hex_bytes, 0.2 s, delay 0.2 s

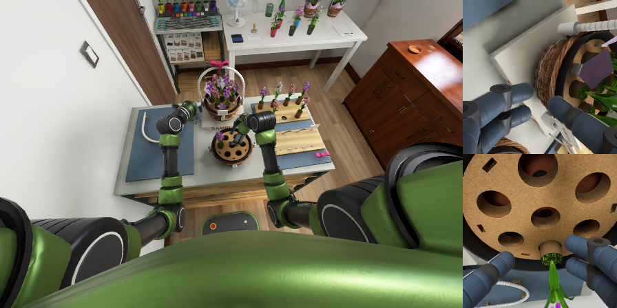R 7 653 421, -47 88 -5, 6 -2 -100, 45, tips 0 -32 146, 12 31 147, -12 31 147. L -163 612 540, 19 79 58, 43 -60 67, 13, tips 0 16 145, 12 -14 146, -12 -15 146. Base. Camera 804, 0 89 45, 100 0 0

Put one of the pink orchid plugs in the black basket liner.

A0E6906F987D809918A3B8008008008008008008008008007FD802801800800800E33800800800800800800800800800800800800
